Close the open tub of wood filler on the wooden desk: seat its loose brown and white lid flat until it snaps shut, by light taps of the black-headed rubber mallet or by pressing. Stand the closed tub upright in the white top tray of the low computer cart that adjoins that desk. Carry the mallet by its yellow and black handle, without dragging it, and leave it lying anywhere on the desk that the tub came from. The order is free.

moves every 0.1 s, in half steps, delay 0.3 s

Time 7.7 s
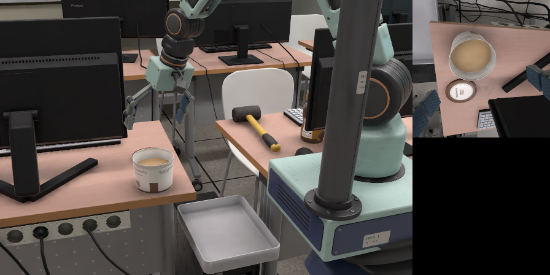C524 R469606519472594519421489439138e539478468

hold
hold
R493510521502496499500
R487522547504490498500
R485540572503484496500
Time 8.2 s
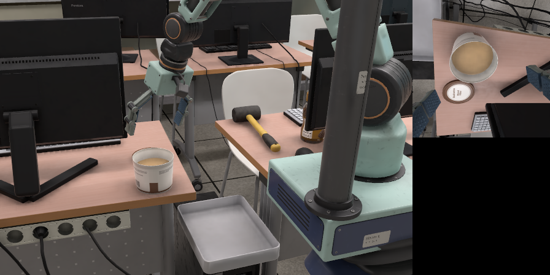C524 R469608519473594519424491435138e538479468

R483548587504482496500
R483554591505484497500
R482558589506486499500
R487562589504486500500
R488564589504488498500
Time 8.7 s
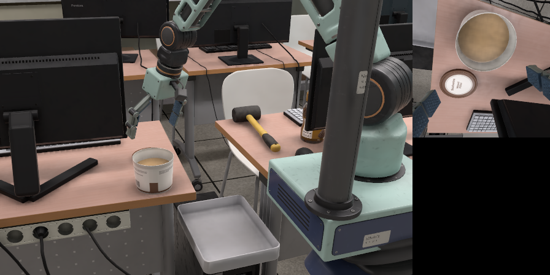C524 R466617535474595518432495426138e533487480

R491560581504490500500
R492554569504492500500
R496542551504494500500
R496528533
R499512516
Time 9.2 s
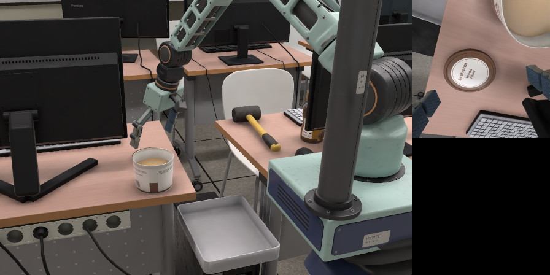C524 R463632556474595518441498420138e528505499

hold
hold
hold
R496512502
R493526504
